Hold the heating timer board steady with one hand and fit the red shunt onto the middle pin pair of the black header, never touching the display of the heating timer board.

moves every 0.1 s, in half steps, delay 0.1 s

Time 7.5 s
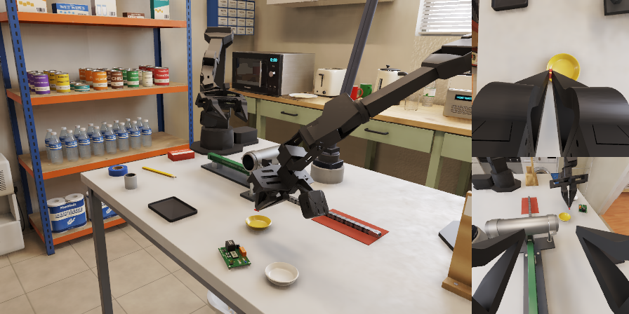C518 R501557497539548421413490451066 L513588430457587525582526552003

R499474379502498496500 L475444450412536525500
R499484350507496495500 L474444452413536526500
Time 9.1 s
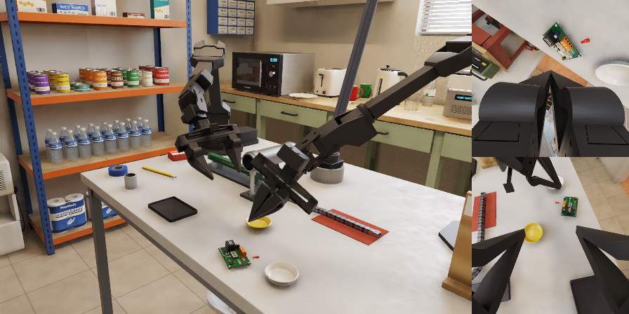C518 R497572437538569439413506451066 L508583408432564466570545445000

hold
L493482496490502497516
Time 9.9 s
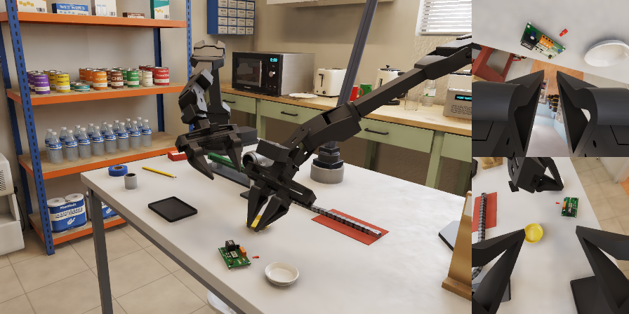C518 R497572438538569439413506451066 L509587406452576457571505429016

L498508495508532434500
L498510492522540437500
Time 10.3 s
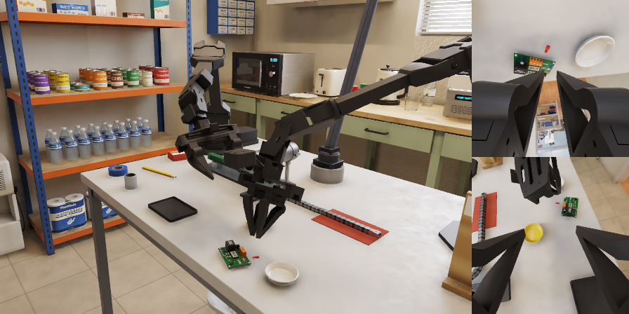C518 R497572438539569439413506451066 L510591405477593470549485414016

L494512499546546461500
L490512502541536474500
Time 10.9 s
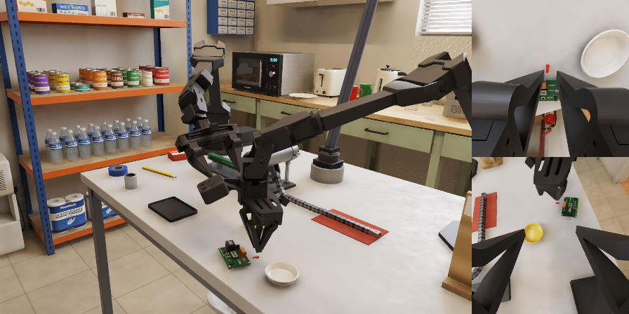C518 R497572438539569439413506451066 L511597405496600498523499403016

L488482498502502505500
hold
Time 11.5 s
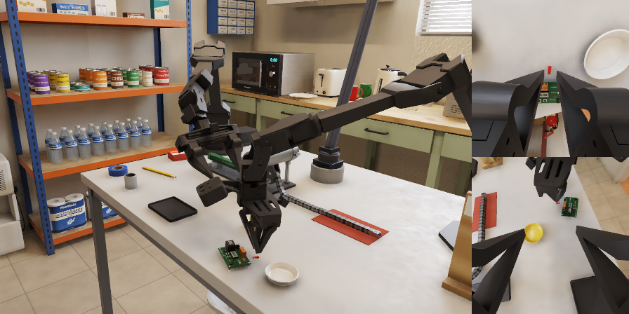C518 R497572438539569439413506451066 L511598406497600500522500402016

L487508511
L486498509501506503500
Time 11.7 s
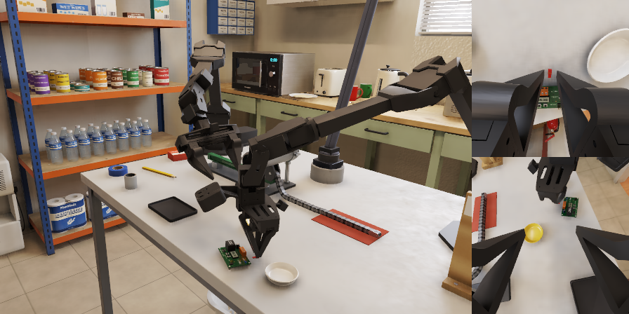C518 R497572438539569439413506451066 L511601406500600500520500402016

L486490506500504504494
hold
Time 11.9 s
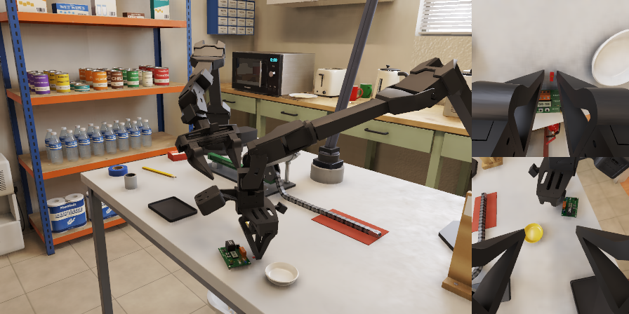C518 R497572438539569439413506451066 L511602407500600500519500402016

L486484504
L488484501499500506497
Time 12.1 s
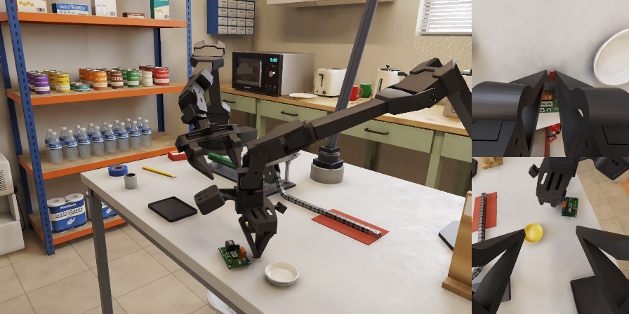C518 R497572438539569439413506451066 L511602407500600500519500402010

hold
L488484498499500506497
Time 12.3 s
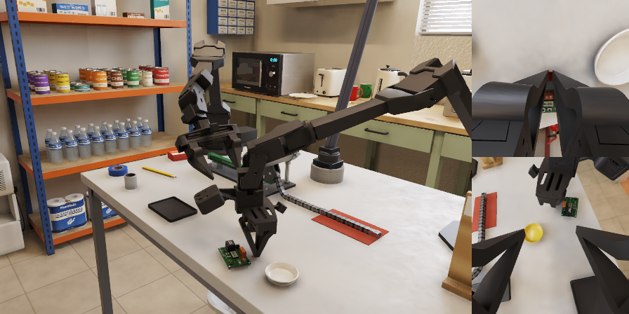C518 R497572438539569439413506451066 L511602407500600500519500402005

L489484499
hold
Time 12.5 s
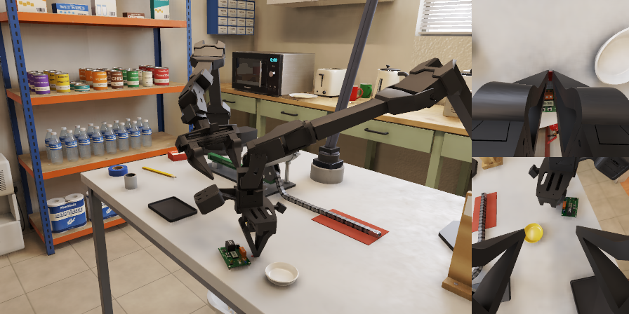C518 R497572438539569439413506451066 L511602407499600500519500402005

L489484499500500504504
hold
hold
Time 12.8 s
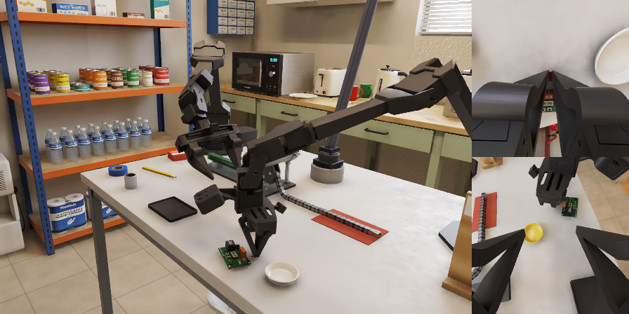C518 R497572438539569439413506451066 L511602407499600500519500402005

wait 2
L487468500500500509500
L484454500499498511500
L488452505500480509500
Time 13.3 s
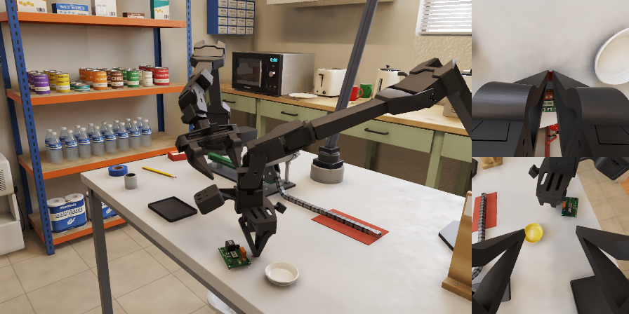C518 R497572438539569439413506451066 L511602407499600500519500402005

L494452508501454507500
L496454512501424507500
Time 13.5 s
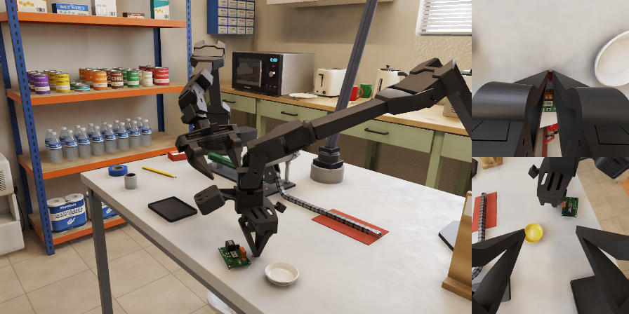C518 R497572438539569439413506451066 L511602407500600500529500404005

L497456514502402510500
L500460516502386508500
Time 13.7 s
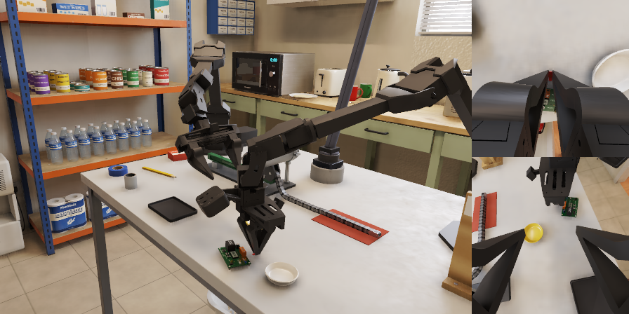C518 R497572438539569439413506451066 L512601408500600500553500415005

L500462516501378507500
L500464516501374507500
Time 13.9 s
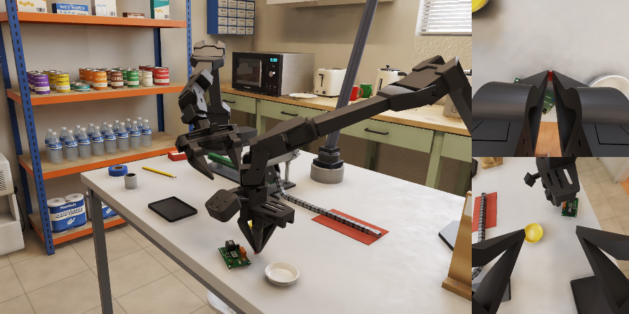C518 R497572438539569439413506451066 L512601409500600500579500439005

L502466517501374507500
L501468514500382509500
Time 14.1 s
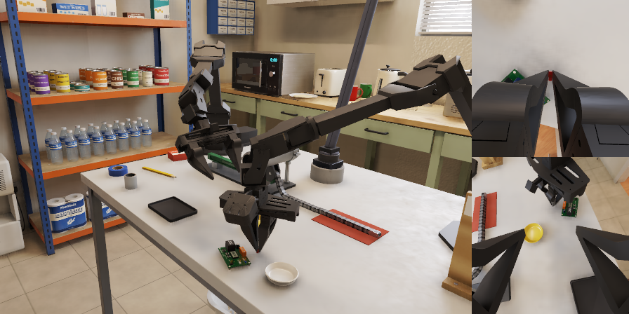C518 R497572438539569439413506451066 L513601410500600500596500472005

L501470514500394509500
L499476511500416509500
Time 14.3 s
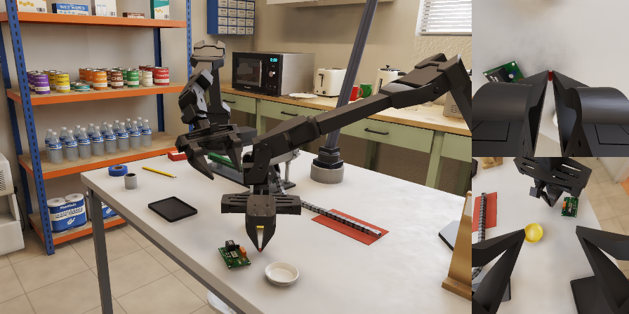C518 R497572438539569439413506451066 L514601411500600500600500505005

L497480510501440507500
L497486505500466504500
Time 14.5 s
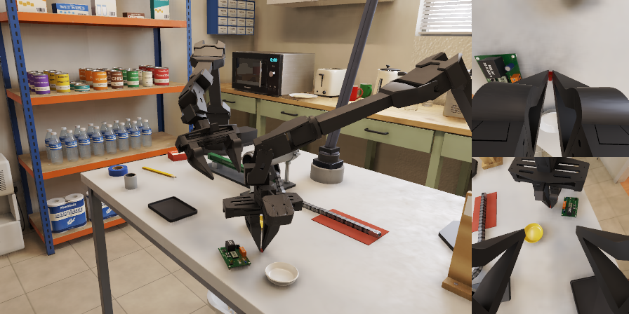C518 R497572438539569439413506451066 L515602411500600500597500525005

L497490505
L498492504
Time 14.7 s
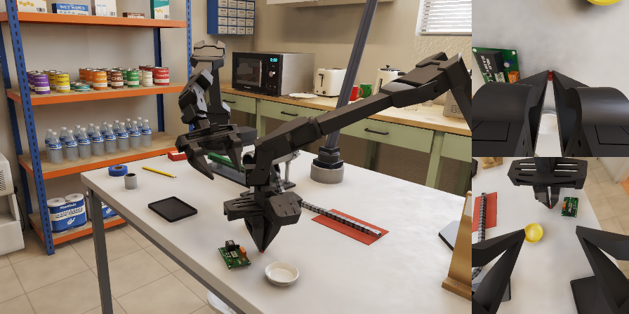C518 R497572438539569439413506451066 L515602412500600500595500531005

L498492504499498502510
L498492504499498502500
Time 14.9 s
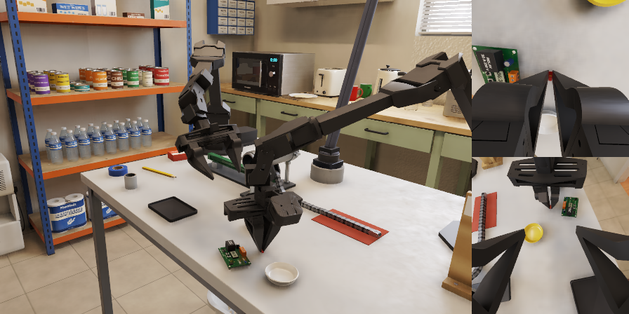C518 R497572438539569439413506451066 L515602412500600500595500531006

hold
hold
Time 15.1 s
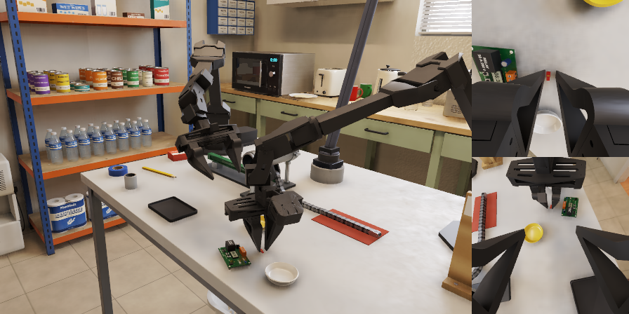C518 R497572438539569439413506451066 L515602412501600500595499532014

L491490500
L487472495502498510500
L484454491504498514500
L485448490512498516500
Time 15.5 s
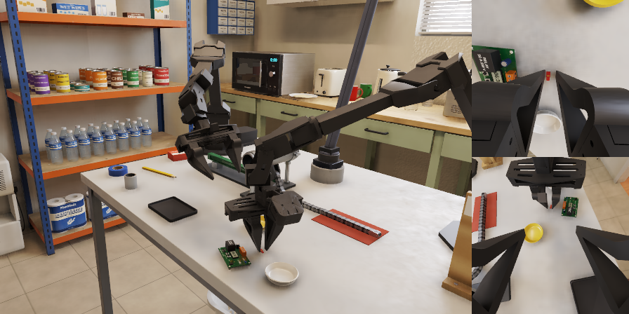C518 R497572438539569439413506451066 L515602412501600500595499532014

L490444490522498519500
L493446492536498522500
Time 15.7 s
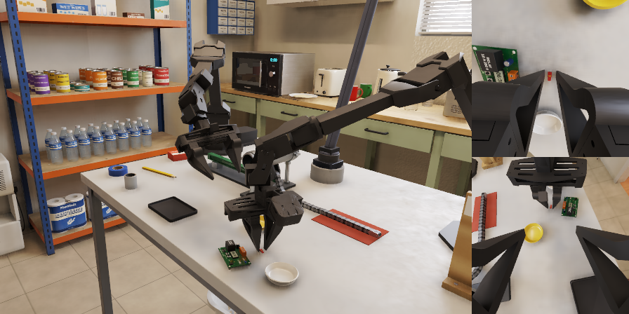C518 R497572438539569439413506451066 L515601412499600503595500532015

L495456493546498525500
L497470494555498525500
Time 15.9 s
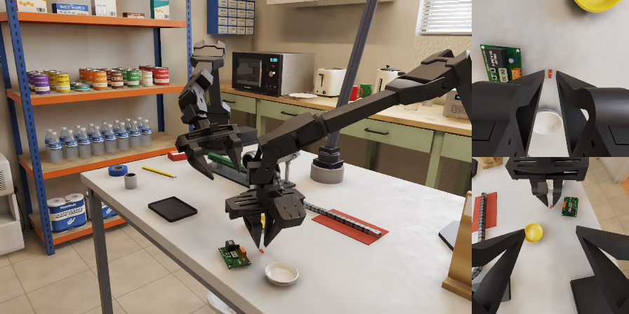C518 R497572438539569439413506451066 L515599412495599514595500532015

L496484495559496525500
L495486497559496525500
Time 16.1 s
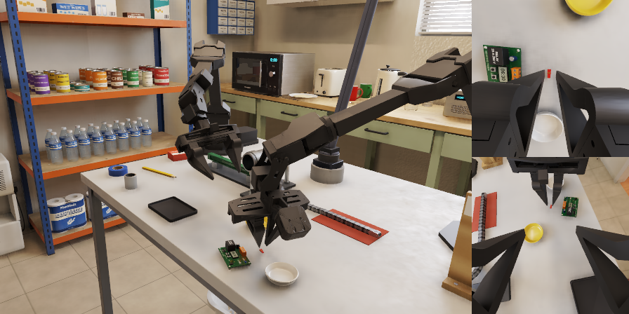C518 R497572438539569439413506451066 L515599411491595528595500531015

L492488498557496524500
L493492501552496521500
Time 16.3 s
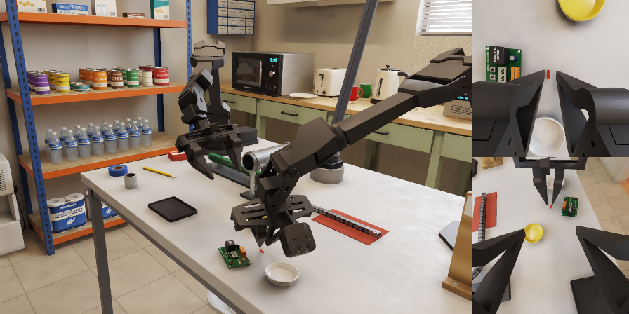C518 R497572438539569439413506451066 L515599411487591540595500531015

L495492502543496516500
L495492502532496513500
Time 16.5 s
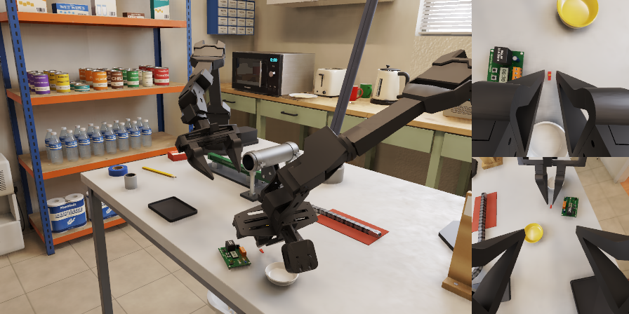C518 R497572438539569439413506451066 L515599411481581555595501532015

L496492503522498510500
hold
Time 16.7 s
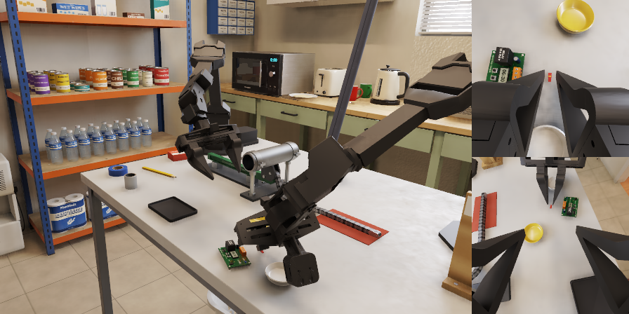C518 R497572438539569439413506451066 L515599411478576562595500533015

hold
hold
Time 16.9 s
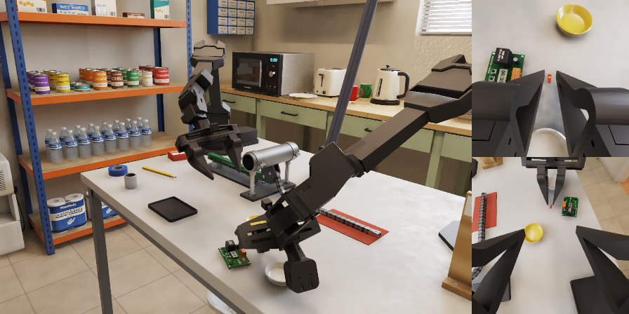C518 R497572438539569439413506451066 L515599411478574564595500533015

hold
L497496496501498507500
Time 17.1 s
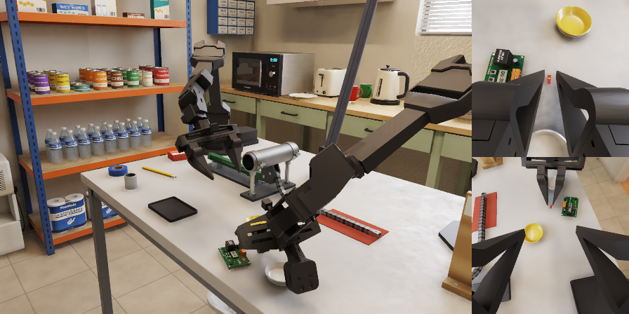C518 R497572438539569439413506451066 L515599411478573564595500533015

L498502492500498509500
L496502491500496509500
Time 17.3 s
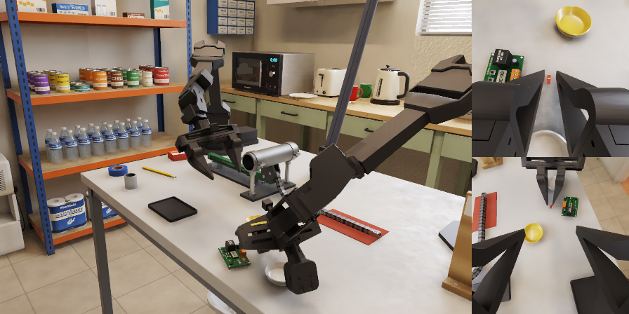C518 R497572438539569439413506451066 L515600412477573564595502532015

L496500491
L497498494
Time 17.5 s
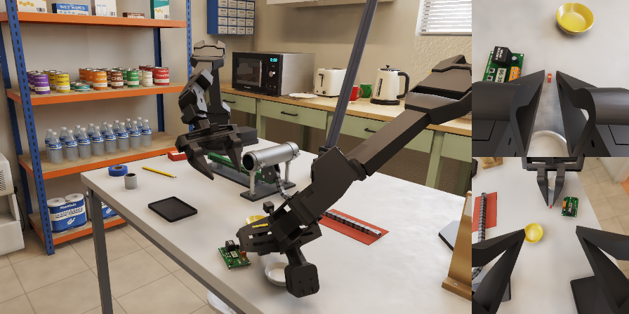C518 R497572438539569439413506451066 L515601411475573564594503533015

L496498495
hold
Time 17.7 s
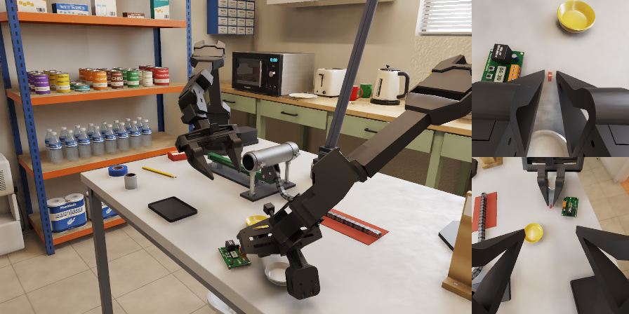C518 R497572438539569439413506451066 L515601411475573564594503533015

hold
hold
L496492495498500504500
hold
L496496495
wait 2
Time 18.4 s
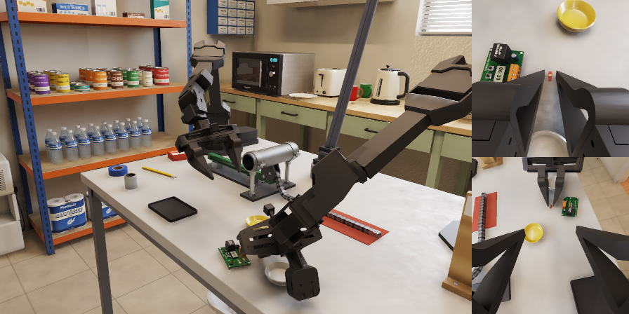C518 R497572438539569439413506451066 L515602411475572564594504533014

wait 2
L496498495499498502494
hold
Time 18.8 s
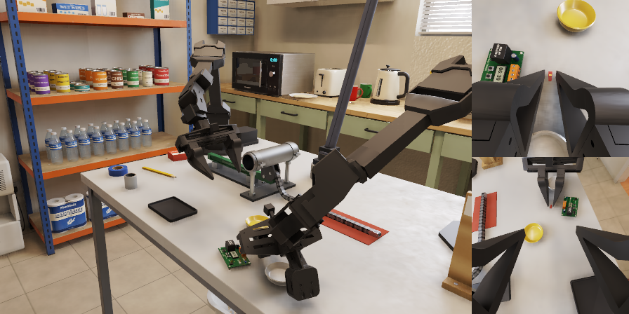C518 R497572438539569439413506451066 L515602411474572564594504533011

L497498496499500502496
L499498497499500502497
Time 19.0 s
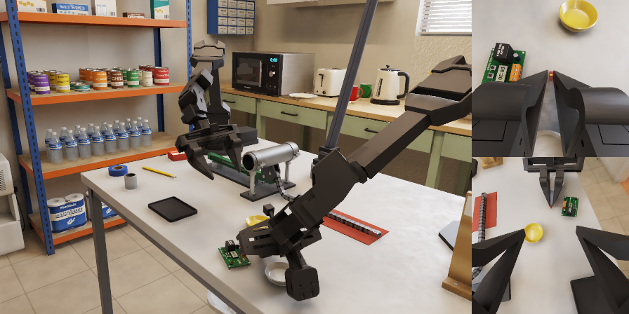C518 R497572438539569439413506451066 L514602410474572564594504534005

hold
hold
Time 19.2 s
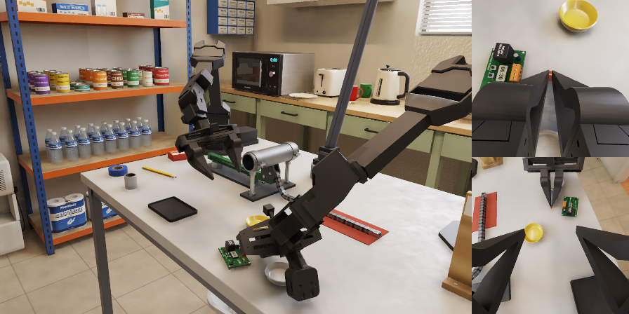C518 R497572438539569439413506451066 L514602410474572564594504534003

hold
L499498497497500501497
hold
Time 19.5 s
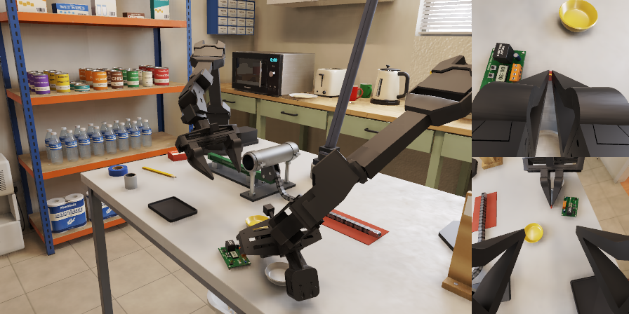C518 R497572438539569439413506451066 L514602410474572564594504534003

hold
L494478499499500506500
L488460501499500511500
L490442502493502512500
L493424501483506516500
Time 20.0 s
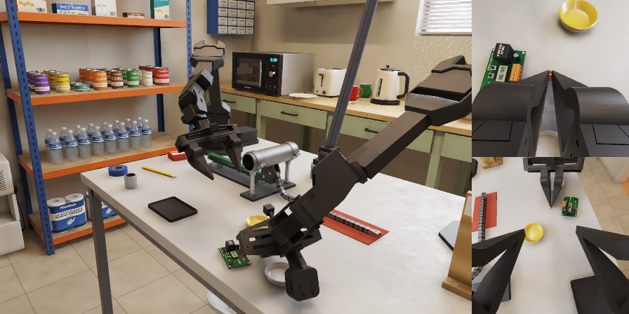C518 R497572438539569439413506451066 L514601411473572564594505534003

L488408496459514521500
L487402491438520523500
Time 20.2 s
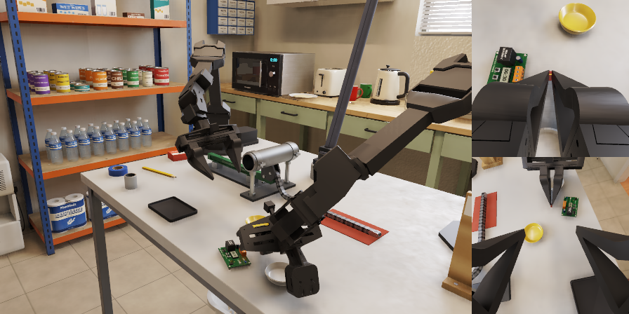C518 R497572438539569439413506451066 L514598410472574561594509532003

L486410488421524524500
L491422484413528522500
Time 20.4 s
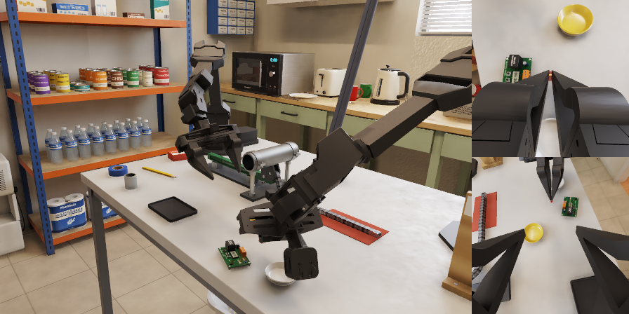C518 R497572438539569439413506451066 L514593409472582550595518525003

L491434479411530522500
L491442475411532522500
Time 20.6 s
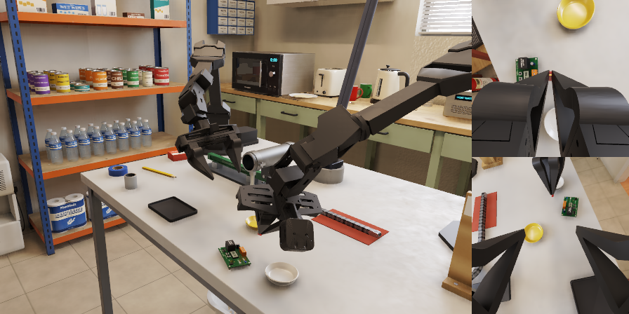C518 R497572438539569439413506451066 L513589408471590532596526512003

L487448473413534523500
R499468493 L485450474413536523500
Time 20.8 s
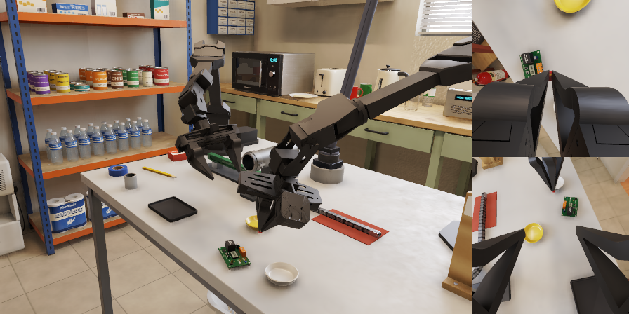C518 R497572438539569439413506451066 L513587406469594513595532497003

R501472480491500500500 L482456474414540524500
R502478462490502502500 L481458476418546526500
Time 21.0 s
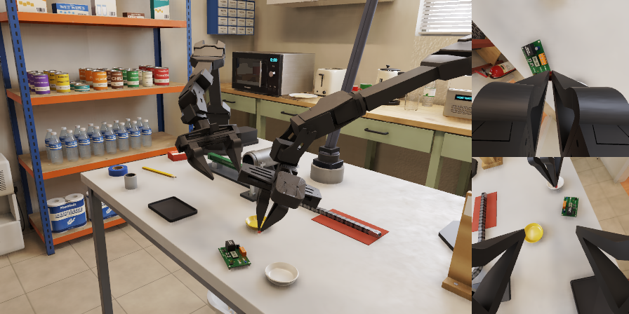C518 R497572438539569439413506451066 L512586404465593494592533481003

R503494436494504503500 L479460475421552525500
R505510414496506507500 L480464473423558525500
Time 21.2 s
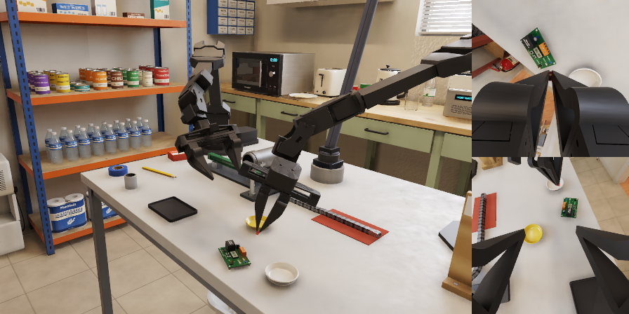C518 R496573435538569438412505452066 L511585402458588479587532462003

R511528404500508509500 L479472471431564519500
R514538403501510512500 L480484469436568513500
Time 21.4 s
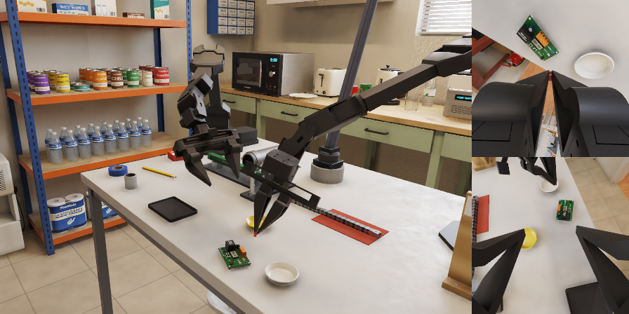C518 R496576429535570438411504454066 L510585399450581468578526444003

R516536415499508511500 L481496472447568506500
R515526431495506509500 L485506474457562500500
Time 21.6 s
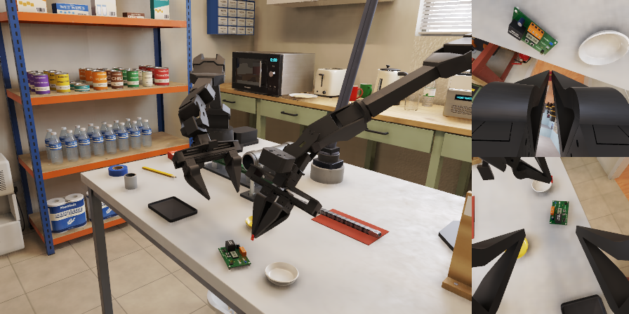C518 R496580423532572439410504457066 L509586398444575466569519430003

R512510448 L483510477470548497500
R510498460490502502500 L480512482479534498500
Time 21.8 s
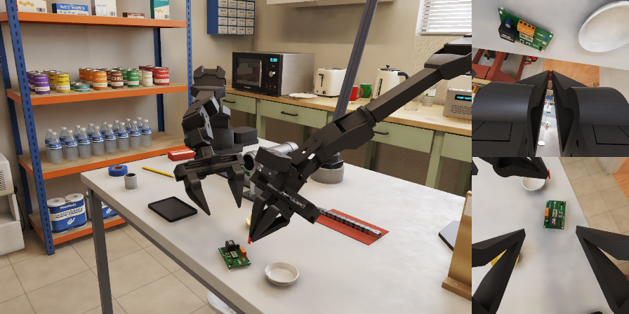C518 R497587417529574439409501459066 L508587395436570467552508415003

R508486472 L483504489
R508476481491500500500
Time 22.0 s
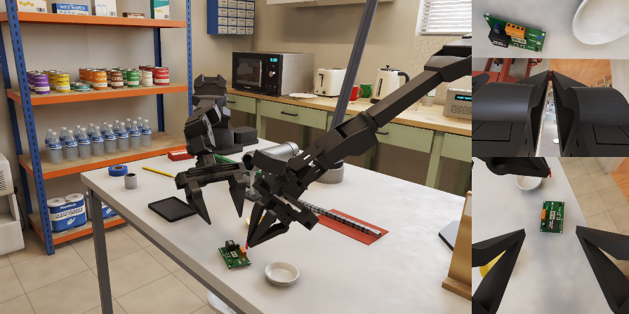C518 R497589415528574438409501459066 L506589394435569469545503411003

hold
hold
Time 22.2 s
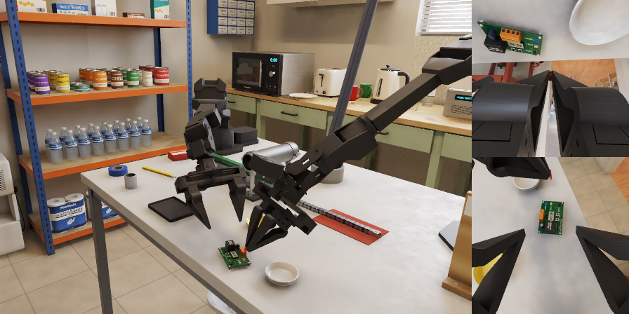C518 R497590414528573438409500459066 L506590394435569470543501410003

L491484495498502504500
hold
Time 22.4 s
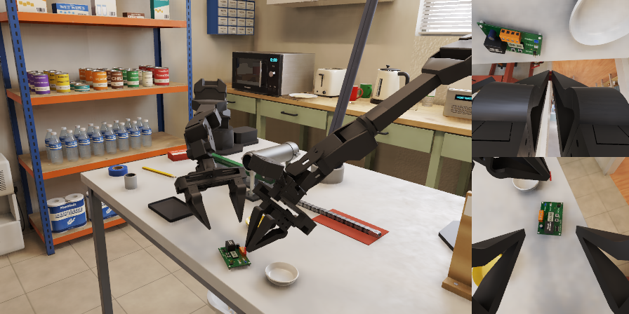C518 R497590414528573438409500459066 L506590394435569470543501410003

hold
R509482487491500500500
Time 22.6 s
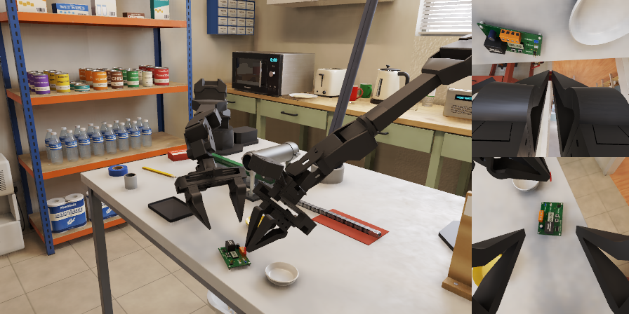C518 R497590414528573438409500459066 L506590394435569470542501409003

R512496482
R516514475
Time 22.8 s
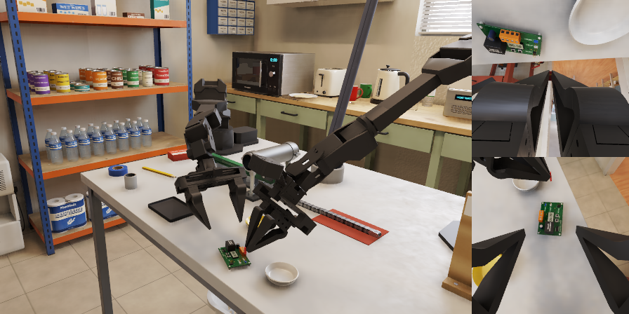C518 R497590414528573438409500459066 L506590394435570470542501409003

R519524474488500501500
R518518475
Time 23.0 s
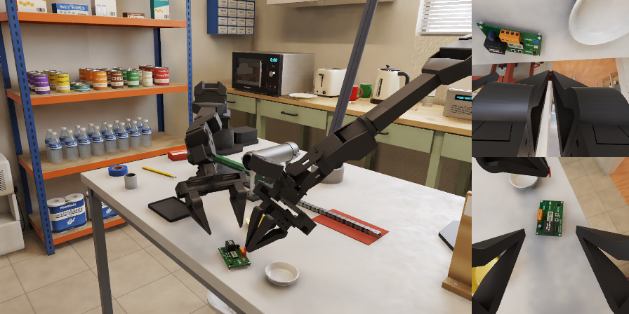C518 R498594412527573437409500459066 L506590394435570470542501409003

R516506479
R513490484
